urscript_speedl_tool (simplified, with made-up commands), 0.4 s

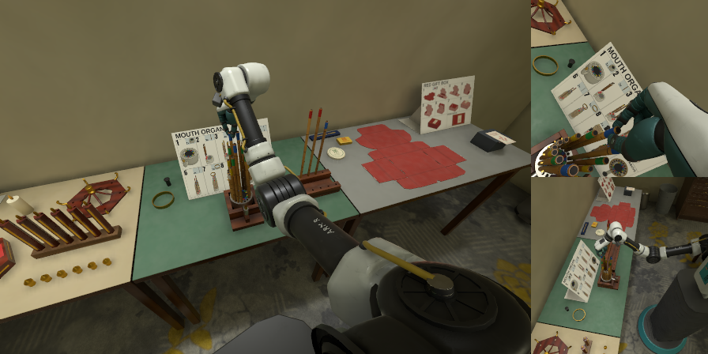R -119 401 623, 0 100 -1, -73 0 69, 0, tips 15 36 124, 16 57 125, 7 45 63, -10 42 56, -22 42 51. Base. Head -32 44. Camera 762, 0 70 72, 100 0 0

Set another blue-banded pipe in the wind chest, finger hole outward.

speedl(in_tool([0.000, 0.000, 0.000, 0.00, 0.00, 0.00]), a=5)
rq_move(245)
set_thumb([-0.002, -0.031, 0.008])
set_index([-0.005, 0.033, 0.008])
set_middle([0.000, 0.000, 0.000])
set_ring([0.000, 0.000, 0.000])
set_little([0.000, 0.000, 0.000])
set_base([0.000, 0.000, 0.000])
set_head([0.00, 0.00])
